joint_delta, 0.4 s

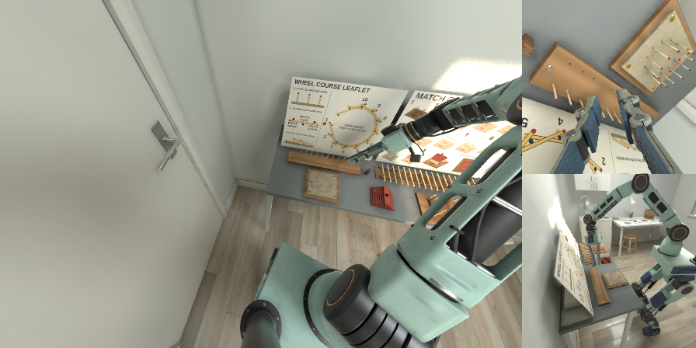R joints 16 44 8 87 25 66 -95, 539 40 97, -15 51 -85, -93 23 30, 24. Torso joints 326. Camera -18 168 649, 48 26 -84, 47 -88 0

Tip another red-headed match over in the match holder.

R586653576297481628208500
